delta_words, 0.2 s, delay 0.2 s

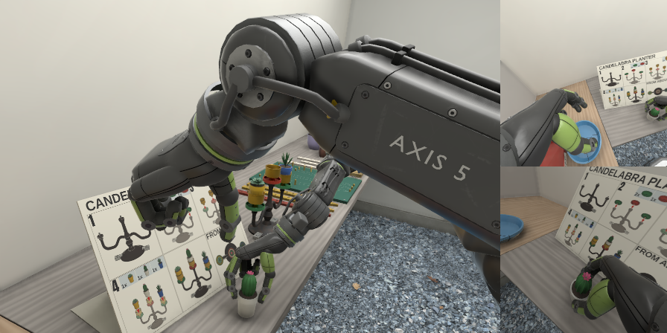R 39 493 693, -9 91 -40, -98 -1 19, 39, tips 15 17 124, 24 71 126, 6 72 125, -10 40 59, -21 40 53. L -44 185 380, 14 93 35, 93 0 -36, 62, tips 15 -8 124, 24 -86 126, 6 -85 126, -10 -40 66, -22 -39 60. Base. Camera 545, 3 29 96, 100 -9 0

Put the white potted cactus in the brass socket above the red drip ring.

R right 7 up 57 away 56 cw 5 close 15t501515497i499493498m500493498r499501497l500501498 L right 0t500500500i500500500m500500500r500500500l501500499 B500500500
